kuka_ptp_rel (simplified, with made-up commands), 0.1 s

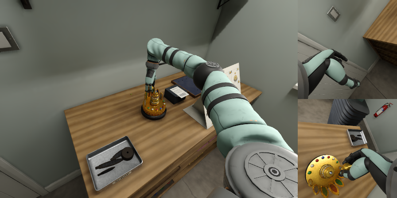R joints 82 61 -71 49 150 -119 -73, 560 -407 197, 17 -29 -94, -46 83 -33, 16, tips 13 25 104, 20 52 105, 4 55 105. L joints 2 128 11 118 123 -51 42, 437 325 339, 0 0 -100, -99 17 0, 46, tips 13 1 104, 13 -80 105, 5 -37 62. Torso joints 273. Base. Head -35 35. Camera 115 -51 591, 61 -47 -64, -57 -82 6

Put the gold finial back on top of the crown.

R: PTP_REL {A1 0.56, A2 -0.94, A3 -0.72, A4 -2.10, A5 0.40, A6 -3.65, A7 -8.34}
R: GRIP(1.2)
L: PTP_REL {A1 -0.09, A2 0.00, A3 0.01, A4 0.01, A5 -0.06, A6 0.08, A7 0.00}
L: GRIP(46.6)
